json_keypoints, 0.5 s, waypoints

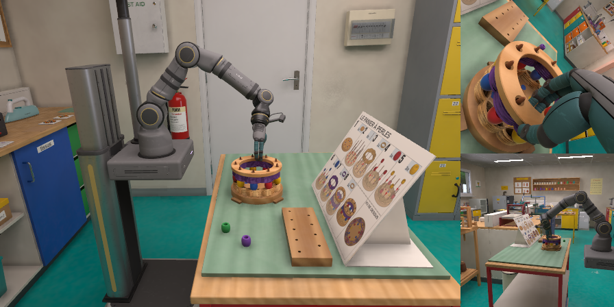R 468 -125 117, -4 -7 -100, -20 -98 7, 22, tips 13 22 104, 20 56 105, 6 57 105. Base. Camera 438 -1157 495, -7 94 -33, 100 6 -3
{"arm": {"points": [472.2, -116.9, 236.9, 471.8, -104.4, 115.7, 463.3, -145.9, 118.9], "thumb": [12.6, 21.5, 104.1], "index": [19.9, 56.5, 105.2], "middle": [6.2, 56.7, 105.4]}, "base": [0.0, 0.0, 0.000]}

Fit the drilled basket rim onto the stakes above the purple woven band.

{"arm": {"points": [472.2, -116.7, 237.2, 472.8, -99.8, 115.6, 462.4, -150.4, 119.6], "thumb": [12.3, 15.4, 104.5], "index": [19.9, 62.4, 105.5], "middle": [6.3, 63.1, 105.8]}, "base": [0.1, 0.2, 0.000]}
